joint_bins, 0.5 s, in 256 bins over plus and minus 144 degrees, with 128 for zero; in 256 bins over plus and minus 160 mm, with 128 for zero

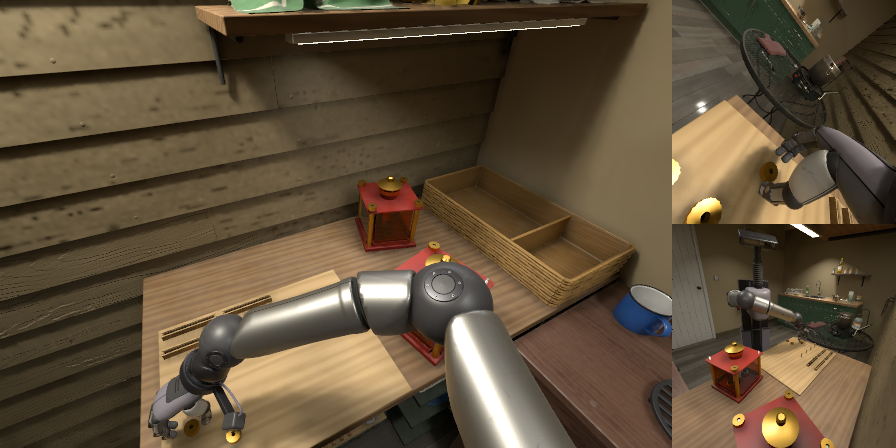R joints 100 0 69 95 -65 -33 -24, 333 232 37, -1 0 -100, -26 97 0, 36, tips 13 15 105, 20 63 106, 6 63 105, -8 34 55. Torso joints 736. Base. Camera 137 -2 592, 79 -2 -61, -2 -100 0

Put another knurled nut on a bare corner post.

127 128 127 127 128 129 128 66 128 135 128 128 120 128 128 122 127 128 128 128 128 128 128 128
